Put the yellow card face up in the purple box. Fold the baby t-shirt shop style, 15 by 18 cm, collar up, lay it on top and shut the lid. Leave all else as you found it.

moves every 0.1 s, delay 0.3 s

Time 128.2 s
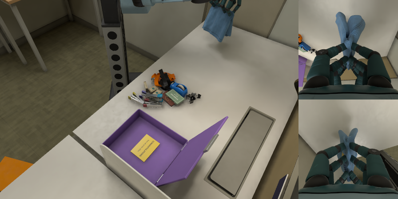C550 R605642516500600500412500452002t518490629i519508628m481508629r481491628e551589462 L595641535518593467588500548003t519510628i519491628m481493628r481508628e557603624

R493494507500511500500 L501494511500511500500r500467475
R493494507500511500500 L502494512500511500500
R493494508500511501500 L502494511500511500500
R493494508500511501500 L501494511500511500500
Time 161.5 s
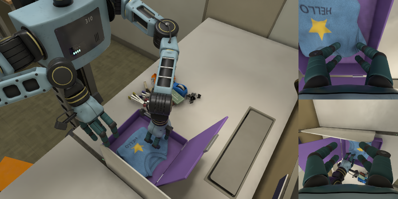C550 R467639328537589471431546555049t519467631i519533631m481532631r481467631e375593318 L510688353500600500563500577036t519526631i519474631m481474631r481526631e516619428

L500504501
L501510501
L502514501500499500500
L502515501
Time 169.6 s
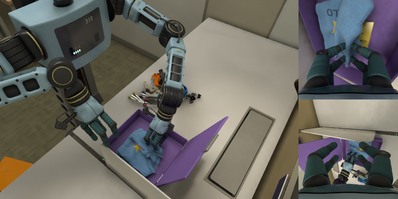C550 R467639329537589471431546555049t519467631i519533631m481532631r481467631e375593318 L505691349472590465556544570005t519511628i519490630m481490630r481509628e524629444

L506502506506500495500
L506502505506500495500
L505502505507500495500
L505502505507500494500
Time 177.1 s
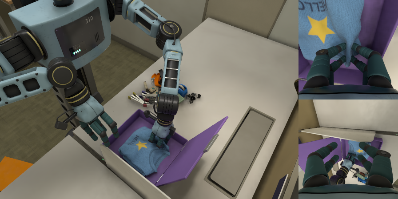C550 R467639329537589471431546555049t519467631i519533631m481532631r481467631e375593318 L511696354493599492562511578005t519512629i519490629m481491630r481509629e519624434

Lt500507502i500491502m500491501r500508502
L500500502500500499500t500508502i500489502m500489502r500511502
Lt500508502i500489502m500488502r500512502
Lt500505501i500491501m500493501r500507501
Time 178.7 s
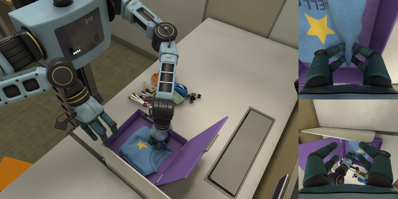C550 R467639328537589471431546555049t519467631i519533631m481532631r481467631e375593318 L512695353500600500563500578011t519514630i519487630m481489629r481512629e515622428

hold
Li500501500r500501500
hold
hold
hold
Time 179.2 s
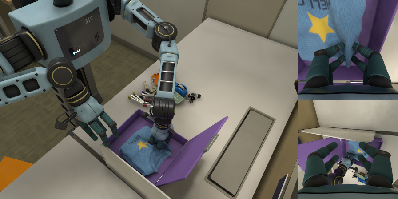C550 R467639329537589471431546555049t519467631i519533631m481532631r481467631e375593318 L512693353500600500563500578015t519515631i519484631m481486630r481514630e515621428

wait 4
Lt500492497i500512495m500510496r500489496
Lt500482492i500526487m500525488r500475488
Lt500474485i500538474m500536475r500464475
Lt500473483i500539471m500537472r500463472
Lt500474484i500539471
Lr500463472
L499497501498500502500
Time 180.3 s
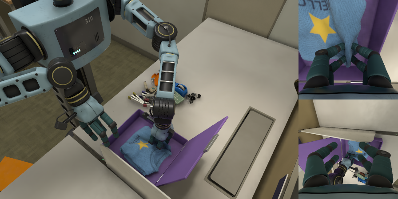C550 R467639328537589471431546555049t519467631i519533631m481532631r481467631e375593318 L512693353500600500563500578007t519511629i519488630m481491629r481510629e515621428

L498494499494500505500
L497491498491500507500
L497490498489500508500
L497490498489500509500
L497490497489500509500
L496490497488500509500
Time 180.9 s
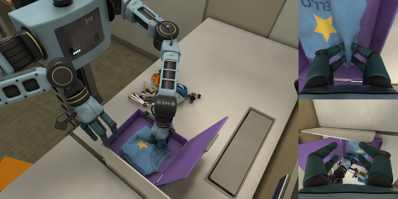C550 R467639328537589472431546555049t519467631i519533631m481532631r481467631e375593318 L512692352496600495563507578007t519511629i519488630m481491629r481510629e517622431

L496490497488500509500
L496490497488500510500
L497490497488500510500
L496491497488500510500
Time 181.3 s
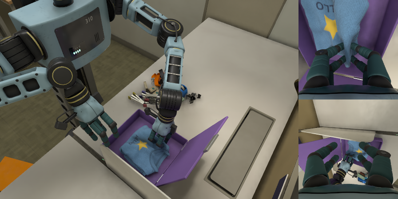C550 R467639329537589472431546555049t519467631i519533631m481532631r481467631e375593318 L510689351486597482561523576006t519510629i519488630m481491629r481510629e521623436

L496494496487500510500
L494497495487500511500
L494498494486500511500r500464473
L494498494486500511500t499476486
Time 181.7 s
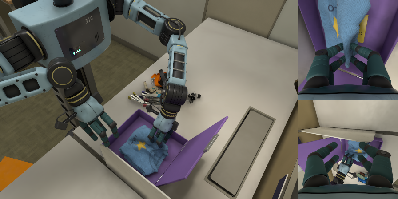C550 R467639329537589472431546555049t519467631i519533631m481532631r481467631e375593318 L509685349475592469557540571006t519510628i519487630m481490630r481509629e524625442

L494498494486500511500m500537471
L494498494486500511500
L494499494486500511500i500540470
L493499494486500511500
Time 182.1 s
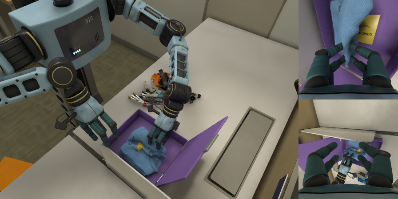C550 R467639329537589472431546555049t519467631i519533631m481532631r481467631e375593318 L507684346464582455551558564006t519509628i519487630m481490630r481509629e525630447

L493499494486500511500
L495499495488500509500
L497499497492500506500t500478487
hold
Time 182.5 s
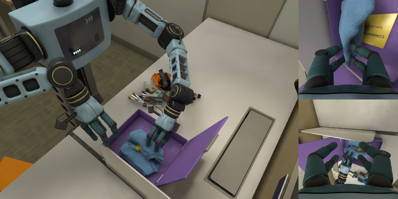C550 R467639329537589471431546555049t519467631i519533631m481532631r481467631e375593318 L504684343454568443543573553006t519508628i519487631m481489630r481508628e523637451

Lr500466474
hold
hold
hold
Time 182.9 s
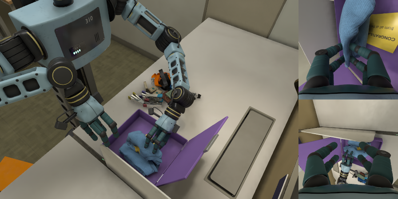C550 R467639329537589471431546555049t519467631i519533631m481532631r481467631e375593318 L503683342449558437536582545005t519508627i519486631m481489630r481508628e521641452

L500500502
L500502503499500501500
L501505503
L501506503498500501500
L501506503
L501506503498500501500
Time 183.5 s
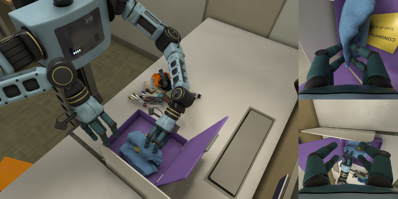C550 R467639329537589471431546555049t519467631i519533631m481532631r481467631e375593318 L503684342448557436536582544005t519508627i519486631m481489630r481508628e521641452

L501506503
L501506503
L502506504
L502506504
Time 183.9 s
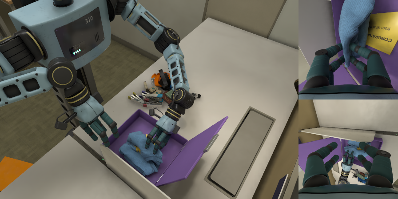C550 R467639329537589471431546555049t519467631i519533631m481532631r481467631e375593318 L504686342448555435535583543005t519508627i519486631m481489630r481508628e520643453

L502506504
L502505504
L502505504
L502505504501500500500
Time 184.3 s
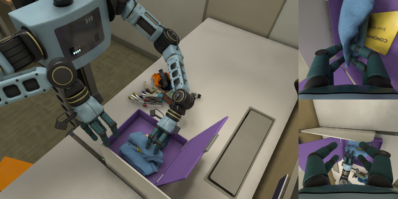C550 R467639329537589471431546555049t519467631i519533631m481532631r481467631e375593318 L504688343448555435535583543005t519508627i519486631m481489630r481508628e520644453

L502505504
L502505504502500498500
L502505504504500496500
L502505504506500494500
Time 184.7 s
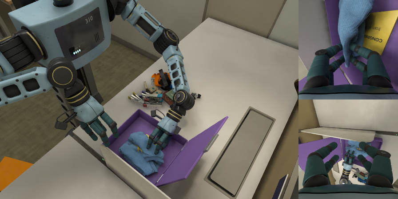C550 R467639329537589471431546555049t519467631i519533631m481532631r481467631e375593318 L505690344448555435535583543005t519508627i519486631m481489630r481508628e520645454

L502504504507500494500
L502504504508500494500
L502504504508500494500
L502504504508500493500
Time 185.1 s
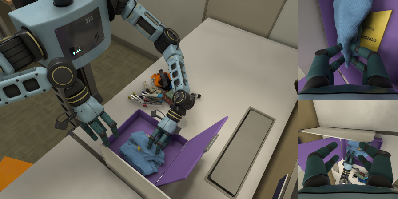C550 R467639329537589471431546555049t519467631i519533631m481532631r481467631e375593318 L506693345450561438539579547005t519508627i519486631m481489630r481508628e520644453

L502503505510500492500
L503502505511500491500
L503502505512500490500
L503503505512500490500
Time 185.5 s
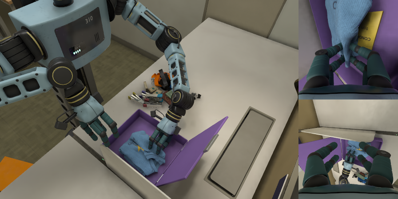C550 R467639329537589471431546555049t519467631i519533631m481532631r481467631e375593318 L507694346455570445544571554006t519508627i519487631m481489630r481508628e522640452

L503503506512500490500
L503502505510500492500
hold
Lt500477486
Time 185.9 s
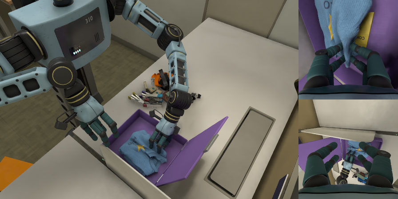C550 R467639329537589471431546555049t519467631i519533631m481532631r481467631e375593318 L508696348464582455551558563006t519509628i519487631m481490630r481508628e523636448

L500500501501500499500
Lr500465473
hold
hold
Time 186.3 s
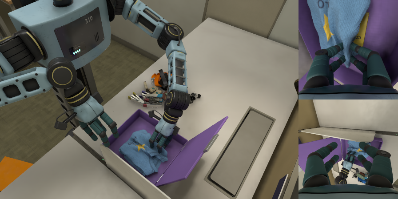C550 R467639329537589471431546555049t519467631i519533631m481532631r481467631e375593318 L509696349468586461554550567006t519509628i519487630m481490630r481509629e523633446

L500500501501500499500
L501500503503500497500
L501500504506500495500
L502500505509500493500
L503500505510500492500
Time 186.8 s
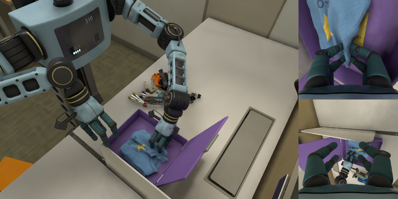C550 R467639329537589471431546555049t519467631i519533631m481532631r481467631e375593318 L509696349469587462555549568006t519509628i519487630m481490630r481509629e523633445

L503500506510500492500
L503501506510500491500
L503500506511500491500
L503500505511500491500
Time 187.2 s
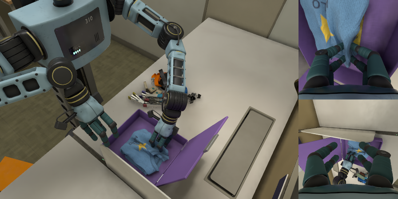C550 R467639328537589471431546555049t519467631i519533631m481532631r481467631e375593318 L510696350476592470558538572006t519509628i519487630m481490630r481509629e522630442

L503500505511500491500
L502500505511500491500
L503500505511500491500
L503500505510500492500
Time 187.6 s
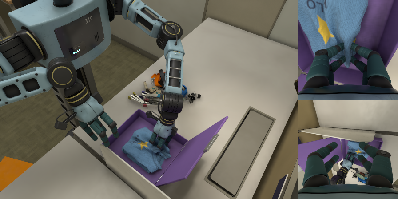C550 R467639329537589471431546555049t519467631i519533631m481532631r481467631e375593318 L511696352485597482561523576006t519510629i519488630m481490629r481509629e521627438

L502500504507500494500
Lt500475485
L500501502i500538472
Lm500536472
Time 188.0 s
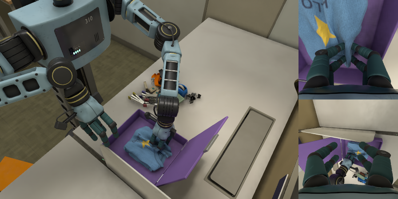C550 R467639328537589471431546555049t519467631i519533631m481532631r481467631e375593318 L513696353495600493562508578006t519510629i519488630m481491629r481509629e518624432

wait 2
L499499502501500499500t500479488i500534477m500532477r500468477
L499497501503500498500t500494496i500516492m500513492r500486492
L499496501t500510501i500493500m500491500r500509500
Lt500514502i500486502m500484502r500516502
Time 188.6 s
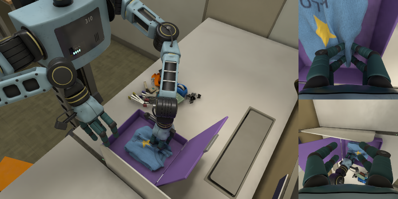C550 R467639329537589471431546555049t519467631i519533631m481532631r481467631e375593318 L513696354497600496562505578006t519510629i519488630m481491629r481510629e517623431

L499498501501500499500t500514502i500483502m500482502r500518502
Li500485502m500487502
Lt500503500i500489500m500495500r500505500
Lt500499500i500493500r500501500
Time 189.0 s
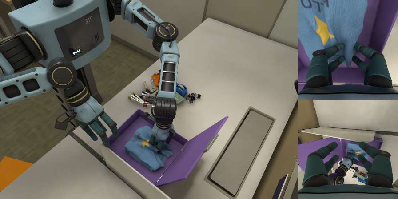C550 R467639328537589471431546555049t519467631i519533631m481532631r481467631e375593318 L513695354499600498562502578025t519522631i519481630m481481630r481519630e516623430

Lm500501500r500499500
Li500499500
L500497502i500501500
L500493502i500502500
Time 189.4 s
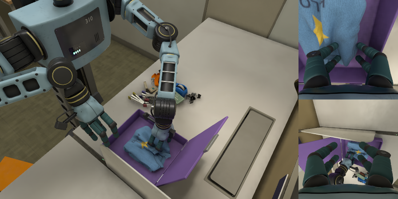C550 R467639329537589471431546555049t519467631i519533631m481532631r481467631e375593318 L513695354499600499562501578042t519526631i519468631m481473631r481527631e515623429

L500489501i500503500
L499487501501501499500i500504500
L499486501i500504500
L499486501
L497484501
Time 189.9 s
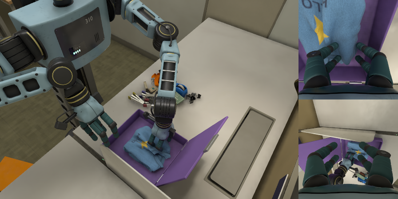C550 R467639329537589471431546555049t519467631i519533631m481532631r481467631e375593318 L513693354499600499562501578040t519526631i519470631m481474631r481527631e516622429

L493482500
L489480499
L487479498
L489483498
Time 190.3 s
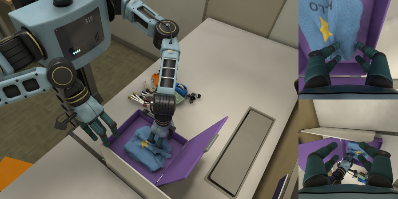C550 R467639328537589471431546555049t519467631i519533631m481532631r481467631e375593318 L512688354500600500563500578036t519526631i519473631m481474631r481526631e516619429

hold
hold
L499499501
hold
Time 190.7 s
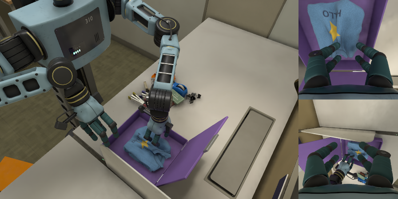C550 R467639329537589471431546555049t519467631i519533631m481532631r481467631e375593318 L509682353500600500563500578036t519526631i519474631m481474631r481526631e516616428

hold
L496502499501499499500t500505500i500496500m500496500r500504500
L493506496502499498500
L490509493503500498500m500496500
L489510492503500498500
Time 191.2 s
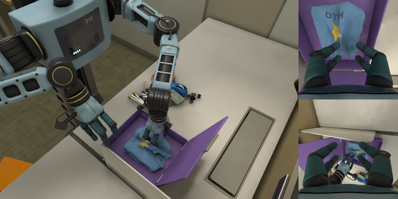C550 R467639329537589471431546555049t519467631i519533631m481532631r481467631e375593318 L508681352500600500563500578036t519526631i519474631m481474631r481527631e516616428

L489509492503500498500
L490509493503500497500
L493512495
L496514498501500498500
